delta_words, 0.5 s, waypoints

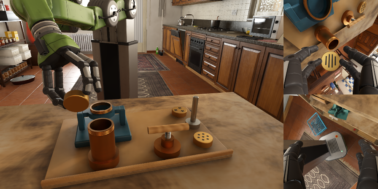R -363 172 858, 46 88 -5, -69 33 -64, 126, tips 18 -74 147, 18 74 147, -18 74 147, -18 -74 147. L -138 164 378, 49 76 -43, 82 -56 -5, 58, tips 18 37 147, 18 -37 146, -18 -29 146, -18 30 146. Base. Camera 328, 0 39 92, 100 0 0

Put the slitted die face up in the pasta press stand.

R right 0 L right 32 down 6 away 28 tipaway 34 cw 40 tipright 27 close 1t500500500i500500500m500519495r500481495
